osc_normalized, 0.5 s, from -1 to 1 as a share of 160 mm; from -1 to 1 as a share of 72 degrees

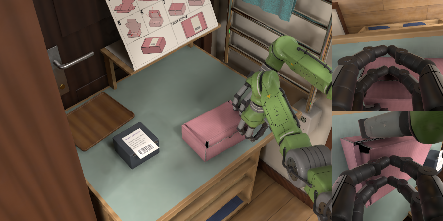R 587 -76 107, 10 64 -76, 12 75 65, 0, tips 18 -3 144, 18 9 147, -18 5 146, -18 -7 146. L 513 -49 62, 11 -2 -99, 15 99 0, 0, tips 18 6 146, 18 -8 146, -18 -5 145, -18 8 145. Base. Camera -29 774 1140, 54 -45 -71, -67 -74 -4

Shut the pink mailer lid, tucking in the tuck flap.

[-0.019, 0.001, -0.119, 0.000, 0.000, 0.000, 1.00, 0.001, 0.049, -0.023, 0.000, -0.067, -0.039, 0.000, -0.065, -0.040, 0.000, 0.065, -0.038, -0.025, 0.003, 0.022, 0.000, 0.000, 0.000, 1.00, 0.000, 0.000, 0.000, 0.000, 0.000, 0.000, 0.000, 0.000, 0.000, 0.000, 0.000, 0.000, 0.000, 0.000, 0.000]
